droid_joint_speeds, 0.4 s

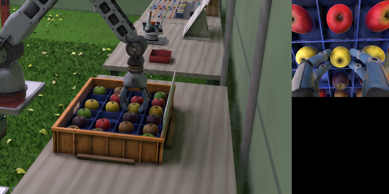R joints 2 34 106 0 40 -2, 840 -18 75, 1 0 -100, 100 0 1, 44, tips 19 -29 146, 18 31 146, -18 28 146, -18 -29 147. Torso joints 378. Base. Camera 1075 -1788 797, -10 93 -35, 99 13 6

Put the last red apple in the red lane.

[0.19, -0.22, 0.08, 0.00, 0.14, -0.19, 0.51, -0.003, -0.023, 0.000, 0.000, 0.021, 0.002, 0.000, 0.029, 0.004, 0.000, -0.025, 0.000, 0.000, 0.000, 0.000, 0.000]
